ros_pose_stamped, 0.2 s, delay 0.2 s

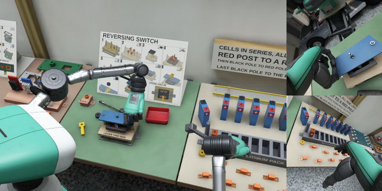R 535 -309 1068, 0 0 -100, 100 0 0, 96, tips 15 -12 123, 21 106 124, 4 106 125, -13 107 122, -28 104 102. L 529 119 947, 0 1 -100, 90 44 1, 0, tips 17 -35 106, 21 -55 108, 7 -44 65, -10 -41 58, -21 -40 52. Base. Camera -41 -550 1926, 50 52 -69, 68 -73 -5
right_pose: {position: {x: 0.5348, y: -0.3091, z: 1.0682}, orientation: {x: -0.707, y: -0.707, z: 0.000, w: 0.001}}
right_gripper: {position: 0.0960}
right_thumb: {thumb_x: 0.0149, thumb_y: -0.0120, thumb_z: 0.1231}
right_index: {index_x: 0.0211, index_y: 0.1056, index_z: 0.1242}
right_middle: {middle_x: 0.0039, middle_y: 0.1063, middle_z: 0.1253}
right_ring: {ring_x: -0.0125, ring_y: 0.1067, ring_z: 0.1216}
right_little: {little_x: -0.0282, little_y: 0.1044, little_z: 0.1022}
left_pose: {position: {x: 0.5289, y: 0.1194, z: 0.9473}, orientation: {x: -0.528, y: -0.849, z: -0.006, w: 0.002}}
left_gripper: {position: 0.0000}
left_thumb: {thumb_x: 0.0173, thumb_y: -0.0351, thumb_z: 0.1061}
left_index: {index_x: 0.0211, index_y: -0.0551, index_z: 0.1081}
left_middle: {middle_x: 0.0066, middle_y: -0.0435, middle_z: 0.0651}
left_ring: {ring_x: -0.0095, ring_y: -0.0408, ring_z: 0.0577}
left_little: {little_x: -0.0214, little_y: -0.0404, little_z: 0.0525}
base: {forward: 0.0000, left: 0.0000, turn_left: 0.000}

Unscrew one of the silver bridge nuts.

right_pose: {position: {x: 0.5348, y: -0.3085, z: 1.0687}, orientation: {x: -0.707, y: -0.707, z: 0.000, w: 0.000}}
left_pose: {position: {x: 0.5305, y: 0.1195, z: 0.9469}, orientation: {x: -0.112, y: -0.994, z: -0.001, w: 0.002}}
left_gripper: {position: 0.0002}
left_thumb: {thumb_x: 0.0185, thumb_y: -0.0433, thumb_z: 0.1022}
left_index: {index_x: 0.0204, index_y: -0.0473, index_z: 0.1032}
left_middle: {middle_x: 0.0066, middle_y: -0.0445, middle_z: 0.0630}
left_ring: {ring_x: -0.0101, ring_y: -0.0413, ring_z: 0.0571}
left_little: {little_x: -0.0212, little_y: -0.0416, little_z: 0.0507}
base: {forward: 0.0000, left: 0.0001, turn_left: 0.000}
